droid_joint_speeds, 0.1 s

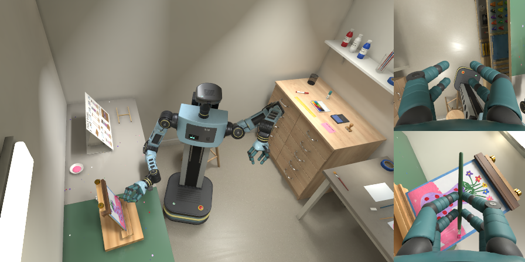R joints 6 22 -13 111 -55 -53 99, 595 -350 252, 85 -52 7, -32 -42 85, 1, tips 19 -7 131, 19 10 131, -19 9 130, -19 -8 130. L joints 32 131 3 119 -46 87 -50, 340 337 455, 31 0 -95, 26 -96 9, 36, tips 19 26 131, 19 -26 131, -19 -26 131, -19 26 131. Torso joints 700. Base. Camera 1331 -36 1589, -71 1 -70, -11 99 12

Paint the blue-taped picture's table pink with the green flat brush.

[0.03, 0.04, 0.02, 0.05, 0.10, -0.03, -0.08, 1.00, 0.000, 0.000, 0.000, 0.000, 0.000, 0.000, 0.000, 0.000, 0.000, 0.000, 0.000, 0.000, 0.00, 0.00, -0.01, 0.00, 0.00, 0.00, 0.00, 0.68, 0.000, 0.000, 0.000, 0.000, 0.000, 0.000, 0.000, 0.000, 0.000, 0.000, 0.000, 0.000, 0.001, 0.000, 0.000, 0.00]
